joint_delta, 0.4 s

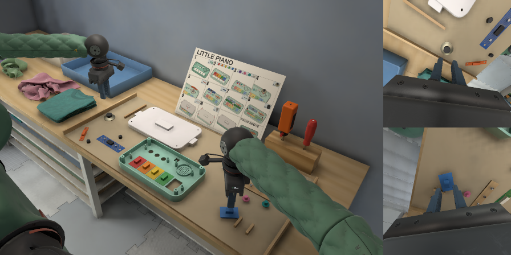R joints 114 61 -112 130 98 -82 116, 582 -263 80, 0 0 -100, 76 65 0, 28. L joints 123 72 -118 117 -80 89 -25, 644 431 129, 0 0 -100, -93 -38 0, 22. Torso joints 459. Camera 32 -596 802, 60 54 -59, 67 -74 1

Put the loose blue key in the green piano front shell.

R494502497503486504506500
